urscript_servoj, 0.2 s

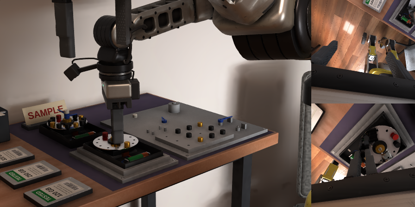R joints 87 -1 -99 76 -90 81 32, 428 73 912, 0 -1 -100, 71 -70 0, 11. L joints -8 122 33 126 -51 89 -134, 298 271 1142, 0 0 -100, 0 -100 0, 110. Torso joints 429. Base. Camera -190 824 1266, 55 -79 -28, -82 -57 -1
servoj([1.5242, -0.0128, -1.7231, 1.3333, -1.5793, 1.4188, 0.5555]) # right
rq_move(230) # right
servoj([-0.1333, 2.1248, 0.5696, 2.1908, -0.8964, 1.5465, -2.3318]) # left
rq_move(0) # left
set_torso([0.429])
set_base([0.000, 0.000, 0.0000])

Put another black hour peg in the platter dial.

servoj([1.5206, -0.0122, -1.7264, 1.3349, -1.5843, 1.4129, 0.5585]) # right
rq_move(236) # right
